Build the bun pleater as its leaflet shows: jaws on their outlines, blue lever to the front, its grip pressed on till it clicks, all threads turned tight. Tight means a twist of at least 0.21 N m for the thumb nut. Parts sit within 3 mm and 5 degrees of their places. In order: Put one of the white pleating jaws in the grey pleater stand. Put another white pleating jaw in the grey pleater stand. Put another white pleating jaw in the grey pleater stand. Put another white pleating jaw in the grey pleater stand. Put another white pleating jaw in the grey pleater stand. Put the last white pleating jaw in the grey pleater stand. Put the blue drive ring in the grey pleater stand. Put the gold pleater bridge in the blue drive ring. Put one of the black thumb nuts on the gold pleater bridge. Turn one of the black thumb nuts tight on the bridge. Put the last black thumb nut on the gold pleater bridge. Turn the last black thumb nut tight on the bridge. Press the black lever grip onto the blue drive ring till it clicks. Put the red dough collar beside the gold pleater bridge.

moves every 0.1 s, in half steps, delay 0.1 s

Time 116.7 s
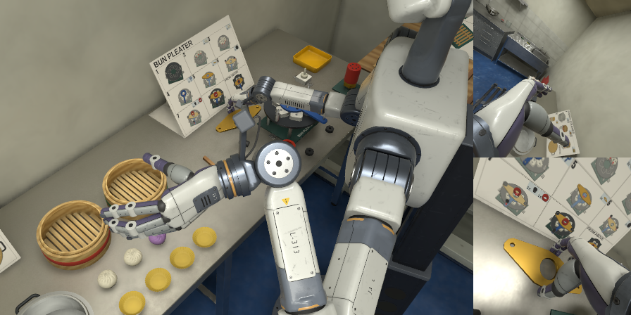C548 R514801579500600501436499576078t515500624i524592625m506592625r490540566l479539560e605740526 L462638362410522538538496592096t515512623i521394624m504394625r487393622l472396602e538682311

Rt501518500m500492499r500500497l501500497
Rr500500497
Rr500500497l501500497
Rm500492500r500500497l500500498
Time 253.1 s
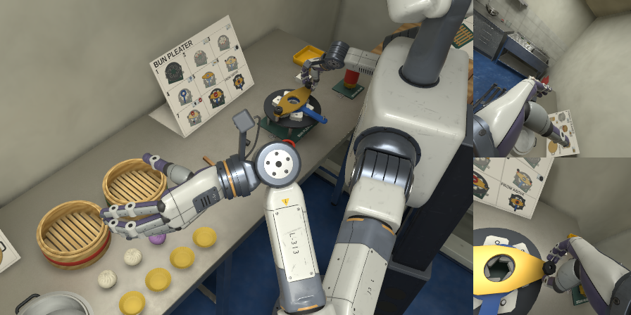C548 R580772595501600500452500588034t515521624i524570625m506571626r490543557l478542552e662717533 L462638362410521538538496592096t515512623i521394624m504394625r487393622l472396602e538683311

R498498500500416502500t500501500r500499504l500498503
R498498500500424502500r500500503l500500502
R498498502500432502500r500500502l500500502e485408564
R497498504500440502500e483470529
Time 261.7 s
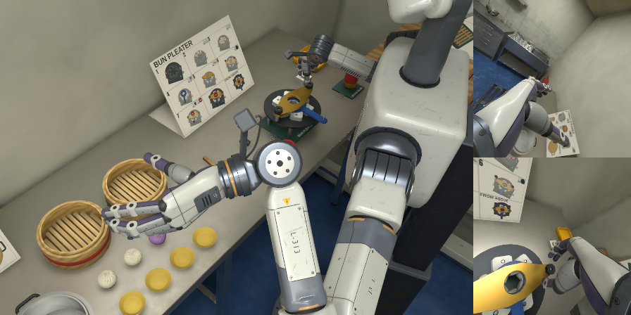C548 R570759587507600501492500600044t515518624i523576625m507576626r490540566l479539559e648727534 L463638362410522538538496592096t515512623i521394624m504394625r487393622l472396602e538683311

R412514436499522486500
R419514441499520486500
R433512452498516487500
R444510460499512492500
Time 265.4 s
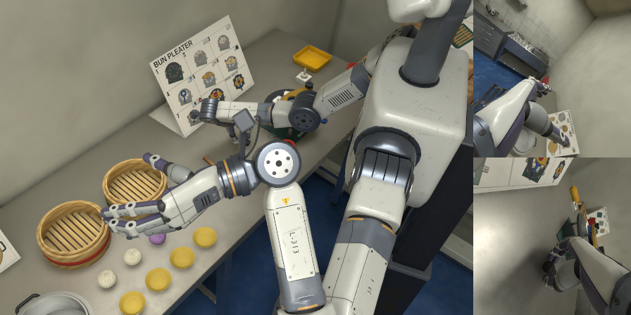C548 R517799547538590478550500586032t515523625i523571625m507570626r490540566l479539559e561729509 L462638362410522538538496592096t515512623i521394624m504394625r487393622l472396602e538683311

Rt500505500i500495500m500494500
Rt500505500i500495500m500494500
Rt500501500i500499500m500499500
Rt501509498i500497499m499496498r500500499l500500499
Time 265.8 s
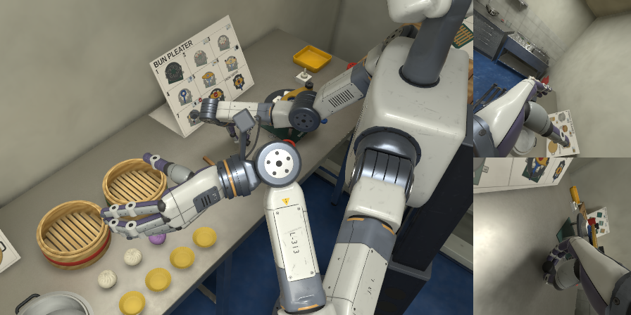C548 R517799547538590478550500586023t515527625i524566626m507564626r490540566l479539559e561729509 L462638362410522538538496592096t515512623i521394624m504394625r487393622l472396602e538683311

Rt502517495i499494498m499493496r500500497l500500497
Rt502522493i499491497m499490495l501500497
Rt502520493r500500497
Rt502521493i499489497m500490496r500500497l501501498
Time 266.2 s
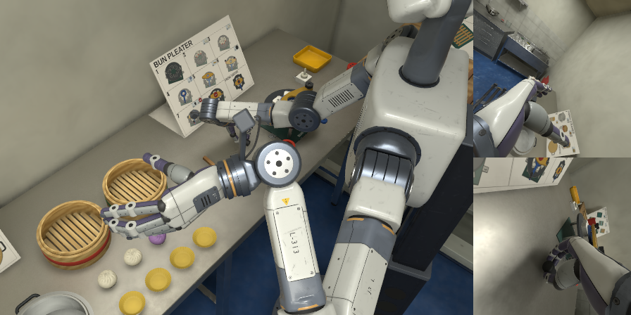C548 R517799547538590478550500586021t515529624i524566625m506563625r490540564l479539557e561729509 L462638362410522538538496592096t515512623i521394624m504394625r487393622l472396602e538683311

Rl500500498
Rr500500497l500500498
Rr500500497l500500498
hold
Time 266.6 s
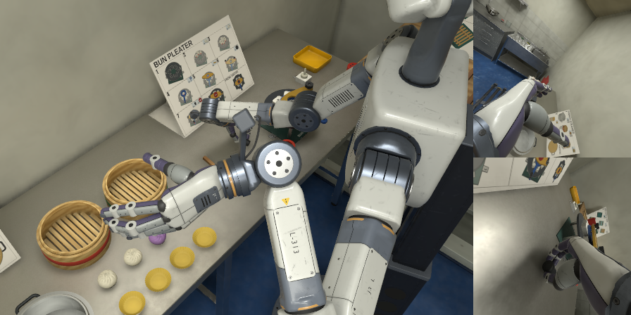C548 R517799547538590478550500586020t515529624i524565625m507563625r491540561l479540555e561729509 L462638362410522538538496592096t515512623i521394624m504394625r487393622l472396602e538683311

Rr500501497l500501498
hold
R500500502
Rr499501499l500501499
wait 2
R500488500i498489497r500501499
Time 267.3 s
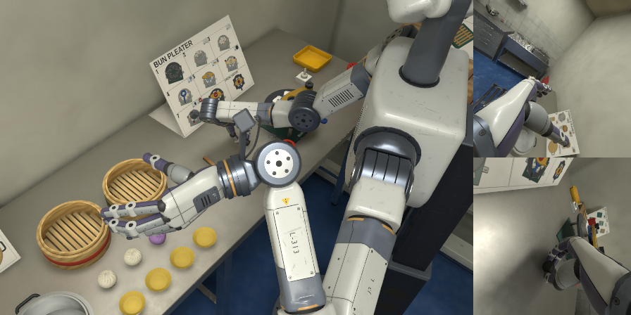C548 R517799547538590478550500586020t515529624i524565625m507563625r490542557l478541552e561729509 L462638362410522538538496592096t515512623i521394624m504394625r487393622l472396602e538683311

R500476500502498502500
R502478498508494514500
R507488497514490525500
R507494495517488531500
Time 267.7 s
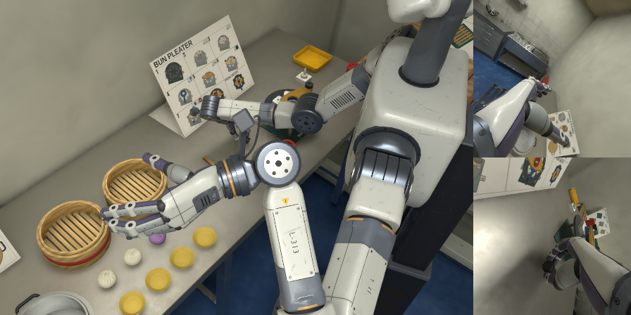C548 R517796547535592480549500587020t515529624i524565625m507563625r490542556l478542551e564732507 L462638362410522538538496592096t515512623i521394624m504394625r487393622l472396602e538683311

R507494495517486531500
R507496495515486531500
R509498497514486533500
R509498497514488533500
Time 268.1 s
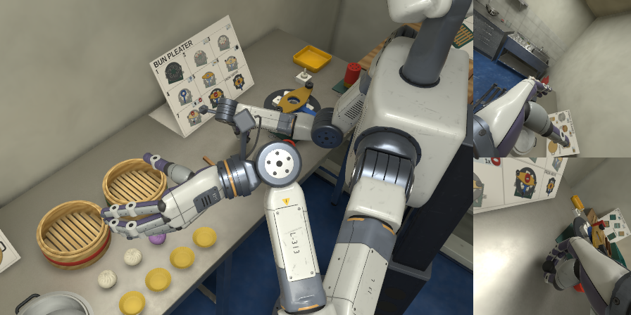C548 R518795547515599494540500592020t515529624i524565625m507563625r490542556l478542551e580741502 L463638362410522538538496592096t515512623i521394624m504394625r487393622l472396602e538683311

R509496497514488535500e581522502
R507496497512486535500e584516519
R511498498512486535500e587510528
R509500497510488534500e582506517
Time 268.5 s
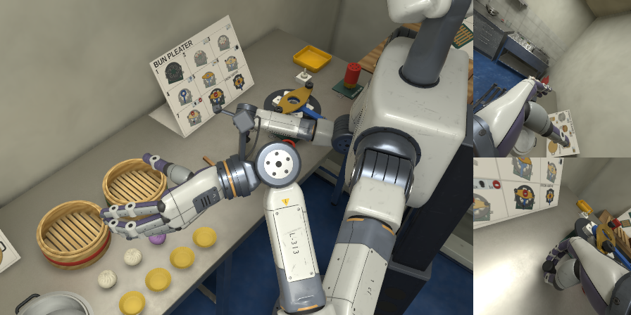C548 R518794547491599503532500595020t515529624i524565625m507563625r490542556l478542551e596746502 L462638361410522538538496592096t515512623i521394624m504394625r487393622l472396602e538683311

R509500497510488536500
R508500499508486536500
R509500497508486536500
R508498499508488536500
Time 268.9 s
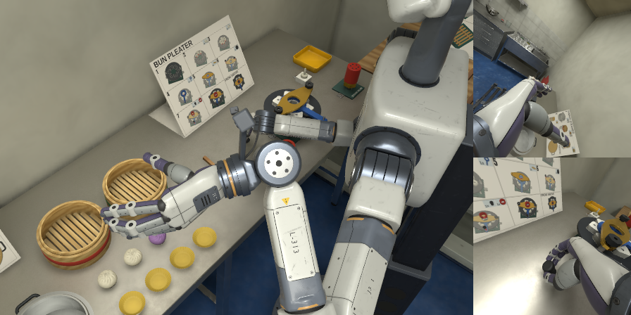C548 R519794546466594508522500597020t515529624i524565625m507563625r490542556l478542551e612747504 L462638362410522538538496592096t515512623i521394624m504394625r487393622l472396602e538683311

R508500499508488536500
R510502502506486536500
R510502500506486538500e560488507
R508500499504486537500
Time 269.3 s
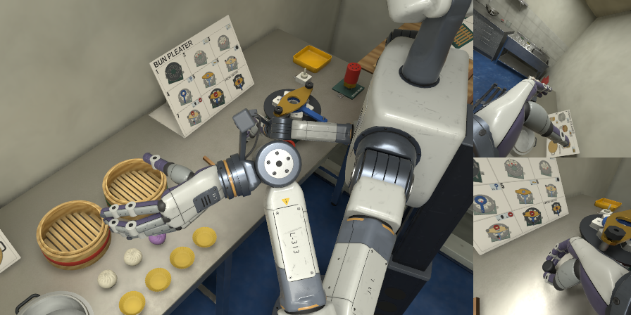C548 R520793546442581508513500599020t515529624i524565625m507563625r490542556l478542551e626745504 L462638362410522538538496592096t515512623i521394624m504394625r487393622l472396602e538683311

R508502499504486537500
R508504501502488537500
R506506499502488535500
R504504499500492522500
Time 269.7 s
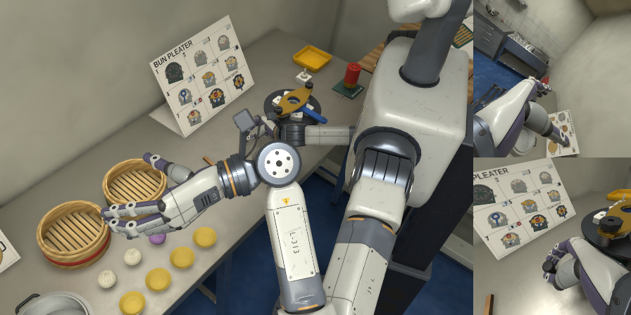C548 R521793546423563503504500600020t515529624i524565625m507563625r490542556l478542551e635743504 L463638362410522538538496592096t515512623i521394624m504394625r487393622l472396602e538683311

R502502498
hold
hold
hold
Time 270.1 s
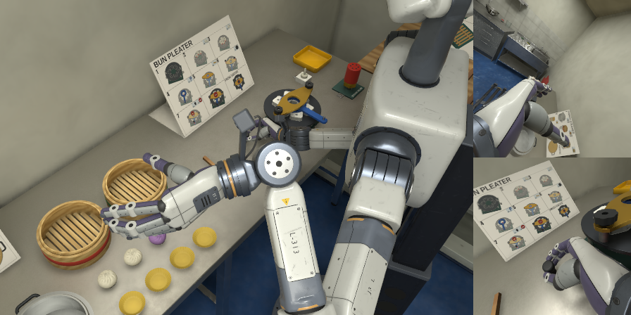C548 R521793546417556500500500600020t515529624i524565625m507563625r490542556l478542551e637743501 L462638362410522538538496592096t515512623i521394624m504394625r487393622l472396602e538683311

R498504500498500500500
R498510502496500497500
R500512502496500497500
R500512502496500497500
R500512502
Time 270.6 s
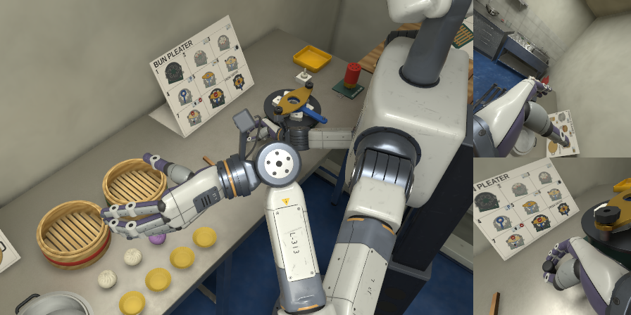C548 R521795546417556499500502600020t515529624i524565625m507563625r490542556l478542551e636743502 L462638362410522538538496592096t515512623i521394624m504394625r487393622l472396602e538683311

R500510502498500500500e497500508
R500510500
R500508500
R500506500
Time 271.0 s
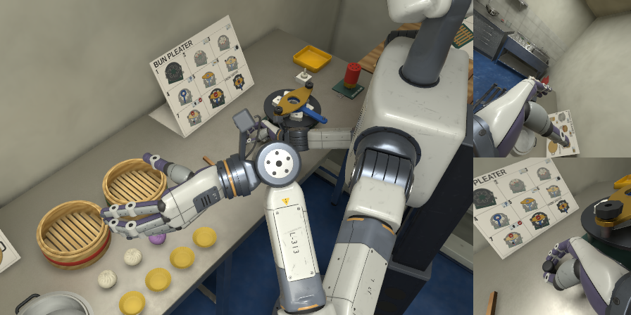C548 R521797546418557498500503600020t515529624i524565625m507563625r490542556l478542551e635743502 L462638362410522538538496592096t515512623i521394624m504394625r487393622l472396602e538683311

Rt502520494i498488496m499491497r500501500
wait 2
Rt501515496i498491498m500493498
Rt500505499i499497499m500498499
Rt500499500i500501500m500501500
Rt500497500i500503500m500503500
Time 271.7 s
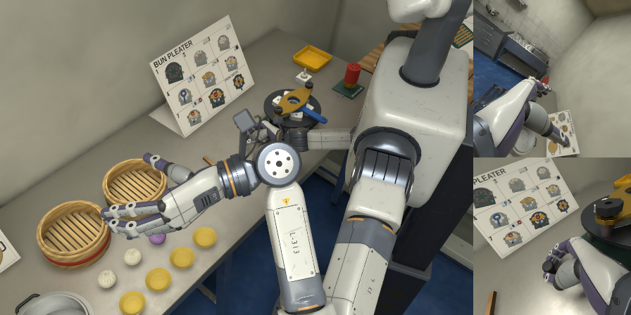C548 R521797546418557498500503600021t515528625i524565625m506563626r490543556l478542551e635744502 L463638362410522538538496592096t515512623i521394624m504394625r487393622l472396602e538683311

Rt500495500i500505500m500505500
Rt500489500i500512500m500515500r500498504l500499501
Rt500491500i500509500m500512500r500499504l501498505
Rt500494500i500505500m500508500r500499503l500499504
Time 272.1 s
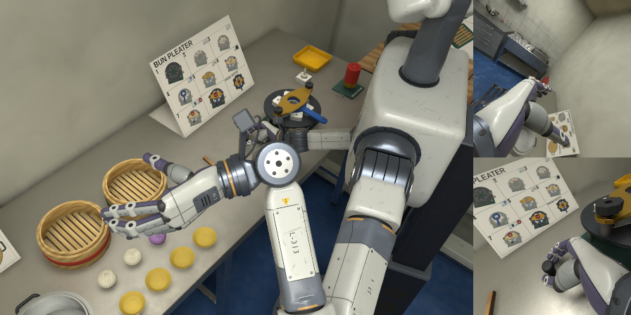C548 R521798546418557498500503600038t515520625i524574626m506573626r490542558l478541552e635744502 L462638362410522538538496592096t515512623i521394624m504394625r487393622l472396602e538683311

Rt500499500m500501500r500499506l500499503
Rl500500502
R500496500
R498480502501498494500r500500502l500500502
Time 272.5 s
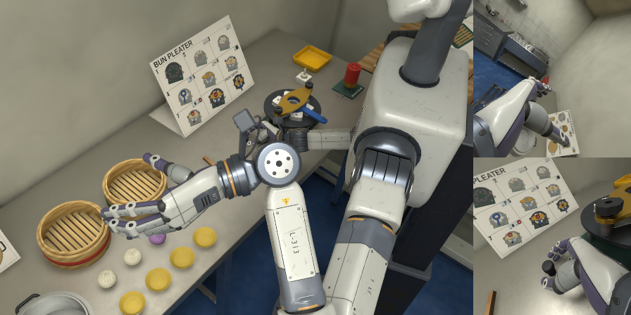C548 R521798546418557498500503600044t515517625i524576625m506576626r490540564l478540556e635744502 L462638362410522538538496592096t515512623i521394624m504394625r487393622l472396602e538683311

R498466502500496488500l500500502
R496468501500492478500
R496480499500488467500r500500501
R494488501501486462500l501500501e486482581
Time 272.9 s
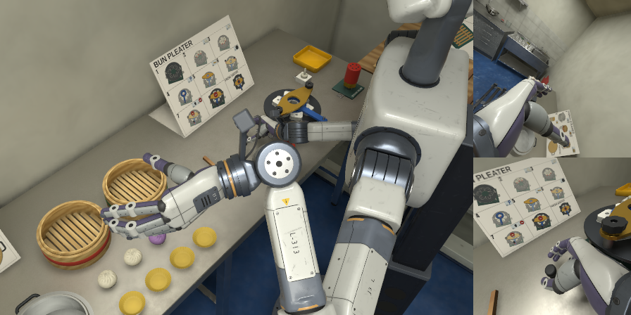C548 R520792546425566496497503600044t515517625i524576625m506576626r490541566l478540558e637742510 L463638362410521538538496592096t515512623i521394624m504394625r487393622l472396602e538683311

R494492501503486462500e477482573
R494492501505486462500
R494490499505486462500l500499501
R494488499505486462500
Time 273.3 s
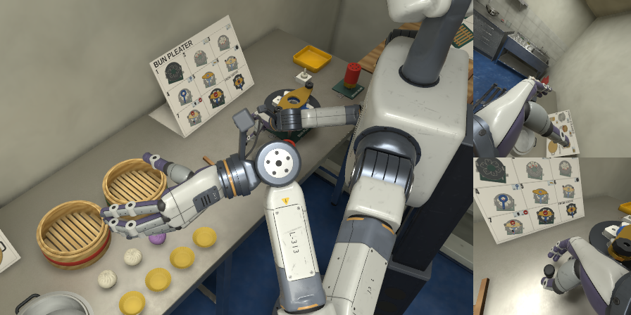C548 R520791546446584491488503599044t515517625i524576625m506576626r490541566l479540559e633738524 L462638362410522538538496592096t515512623i521394624m504394625r487393622l472396602e538683311

R494490499506488465500
R492492499508486465500
R492492499508486465500
R494492501511486463500
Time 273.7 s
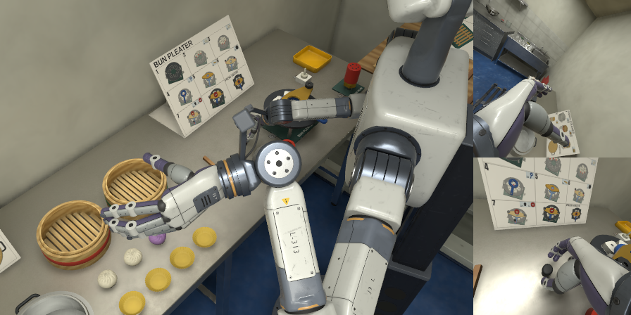C548 R520790546470595492479502598044t515517625i524576625m506576626r490541566l479539560e624737530 L462638362410522538538496592096t515512623i521394624m504394625r487393622l472396602e538683311

R494492499511486463500
R492494499510486465500
R492496499511488472500e453496514
R496500499507492481500
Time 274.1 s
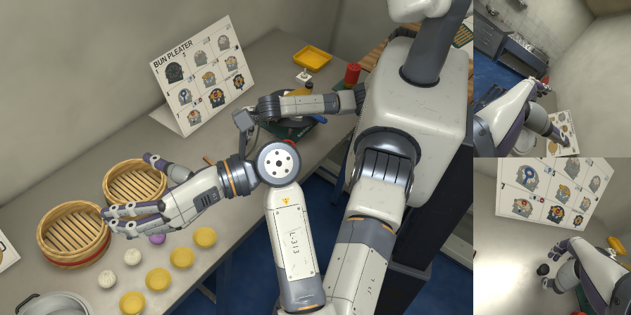C548 R519789546494600498470500595044t515517625i524576625m506576626r490541566l479539560e614737533 L462638362410522538538496592096t515512623i521394624m504394625r487393622l472396602e538683311

hold
hold
hold
hold
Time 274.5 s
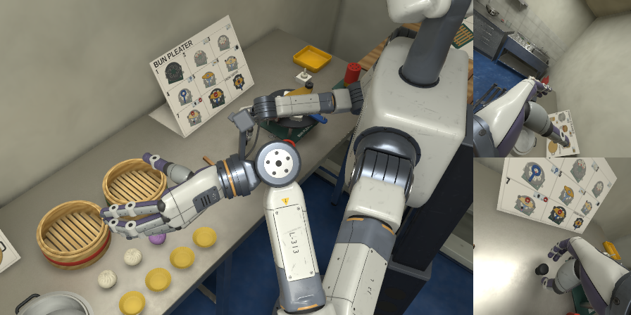C548 R519789546500600500468500595044t515517625i524576625m506576626r490541566l479539560e610736535 L462638362410522538538496592096t515512623i521394624m504394625r487393622l472396602e538683311

hold
R498520500
R498536500500502500500
R498538500
R498526500
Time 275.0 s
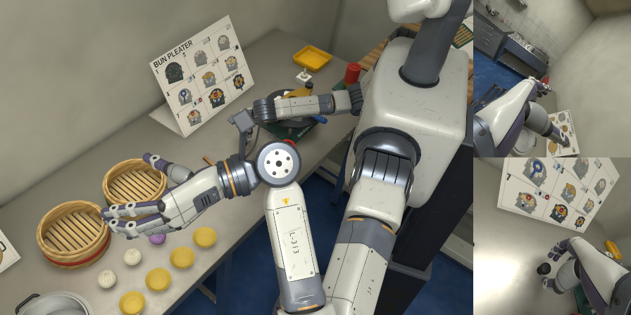C548 R519792546500600500468500595044t515517625i524576625m506576626r490541566l479539560e610737534 L462638362410522538538496592096t515512623i521394624m504394625r487393622l472396602e538683311

R500514500
R500506500
hold
Rt500506500i500495500m500494500
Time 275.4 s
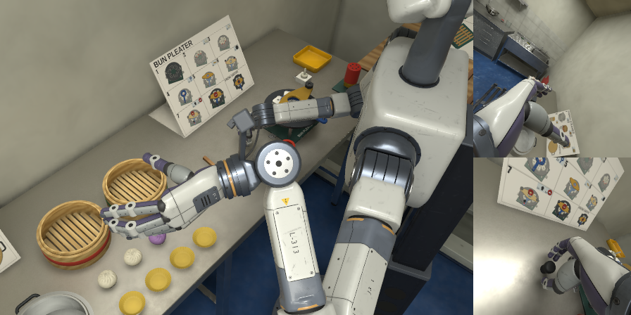C548 R519796546500600500469500595044t515517625i524576625m506576626r490541566l479539560e610738532 L462638362410522538538496592096t515512623i521394624m504394625r487393622l472396602e538683311

hold
Ri500495500m500494500
Rt500505500i500495500m500494500
Rt500505500i500495500m500494500
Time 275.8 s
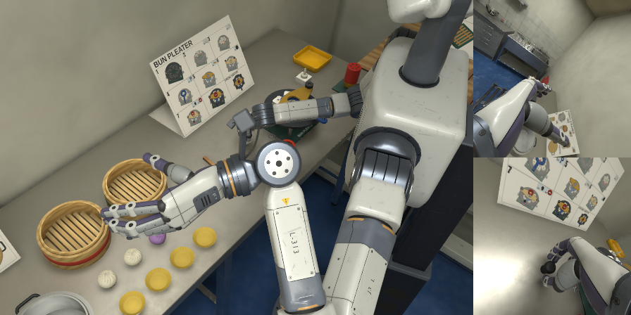C548 R519796546500600500469500595034t515522625i524572625m506571626r490541566l479539560e610738532 L462638362410522538538496592096t515512623i521394624m504394625r487393622l472396602e538683311

Ri500495500m500494500
Rt500505500i500494500m500494500
Rt500501500i500495500m500499500
Ri500494500
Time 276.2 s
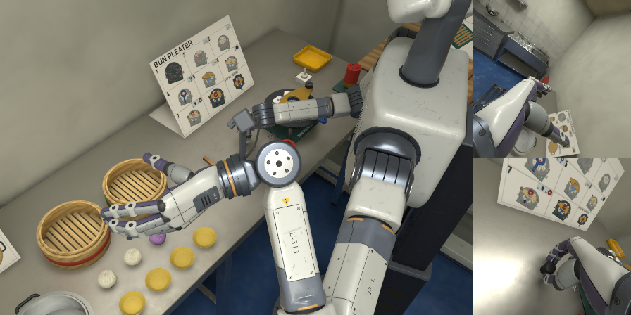C548 R519796546500600500469500595024t515526625i524566626m506565626r490541566l479539560e610738532 L462638362410522538538496592096t515512623i521394624m504394625r487393622l472396602e538683311

Rt500509498i499496499m500494498l500500499
Rt502526491i498490496m499487494r500500497l500500498
Rt503533487i498487494m499484493l501500497
hold
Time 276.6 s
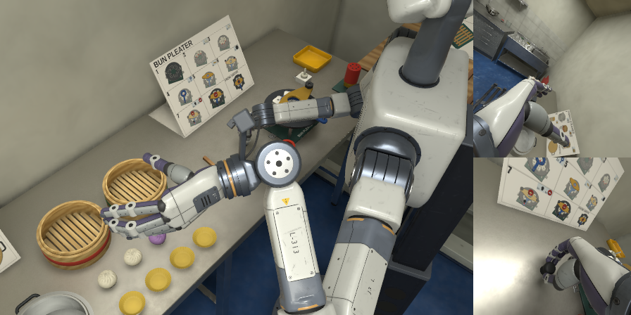C548 R519796546500600500469500595021t515527625i524563626m506563626r490540566l479539559e610738532 L462638362410522538538496592096t515512623i521394624m504394625r487393622l472396602e538683311

Ri498486495m500484493r500500497l501501497
Rt503531488i497485495
Rm499483492r500500497l500500498
Rt503532487r500500497l500500498
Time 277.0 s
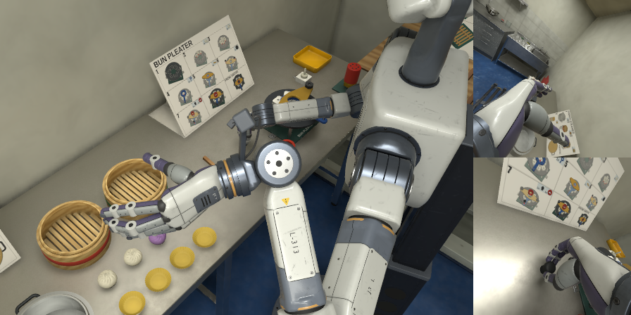C548 R519796546500600500469500595019t516529624i524563625m507563626r490540562l479540556e610738532 L462638362410522538538496592096t515512623i521394624m504394625r487393622l472396602e538683311

Rt503533486i497484494m499482492l500500498
R500492500t503534486r499500497l500501498
R500478500500498500500t503535485i497483494l500501498
R500456500500492500500t503535484m499481491r500501498
